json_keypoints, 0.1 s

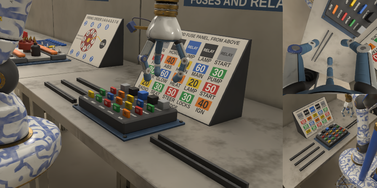R 407 -240 1067, -4 0 -100, 100 1 -4, 66, tips 0 -41 147, 36 21 146, -35 21 147. Base. Camera -113 -846 1258, 58 76 -29, 80 -60 3
{"arm": {"points": [412.5, -240.2, 1187.1, 364.3, -240.5, 1069.1, 450.3, -239.6, 1065.4], "thumb": [0.0, -40.9, 146.8], "index": [35.7, 20.8, 146.3], "middle": [-35.4, 20.6, 146.5]}, "base": [0.0, 0.0, 0.000]}

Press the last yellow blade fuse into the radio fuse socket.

{"arm": {"points": [414.1, -252.6, 1186.8, 366.2, -253.8, 1068.6, 452.4, -253.0, 1065.1], "thumb": [0.0, -41.1, 146.9], "index": [35.6, 21.1, 146.4], "middle": [-35.5, 20.6, 146.6]}}
